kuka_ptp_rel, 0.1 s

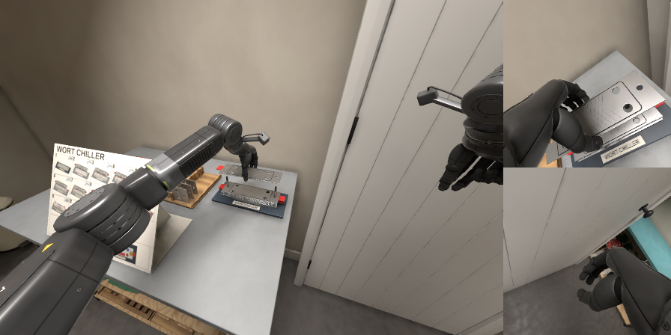R joints 142 61 -105 96 -106 112 -85, 513 -439 247, 2 6 -100, 31 -95 -5, 13, tips 15 33 124, 24 61 125, 6 61 125, -10 40 66, -22 39 60. L joints 103 8 -69 50 66 -69 23, 732 12 136, -2 -7 -100, -94 33 -1, 65, tips 14 -7 124, 21 -87 125, 4 -87 125, -12 -87 122, -28 -84 109. Torso joints 142. Base. Head 1 18. Camera 209 -1 477, 85 1 -53, 1 -100 0

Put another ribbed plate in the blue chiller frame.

R: PTP_REL {A1 -0.89, A2 0.99, A3 -0.72, A4 1.45, A5 -0.58, A6 -1.11, A7 1.15}
R: GRIP(13.9)
L: PTP_REL {A1 -0.40, A2 0.10, A3 -0.07, A4 0.20, A5 -0.23, A6 0.31, A7 0.11}
L: GRIP(50.3)
